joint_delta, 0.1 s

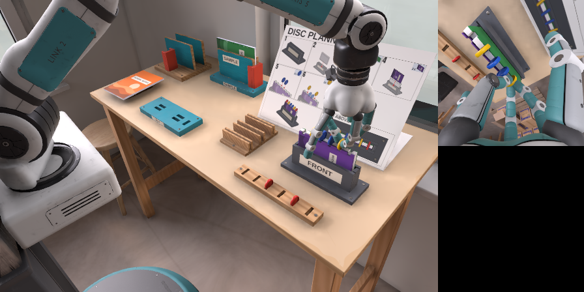R joints 30 42 77 -1 61 57, 613 -324 937, 0 -2 -100, 7 -100 2, 3, tips 0 -8 146, 89 -29 145, 6 8 146, -6 8 146, -90 -29 145. Torso joints 642. Camera 70 -624 1395, 44 65 -61, 78 -62 -10

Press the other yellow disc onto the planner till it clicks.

R500502497500503500501t500500500i500500500m500501500r500501500l500500500
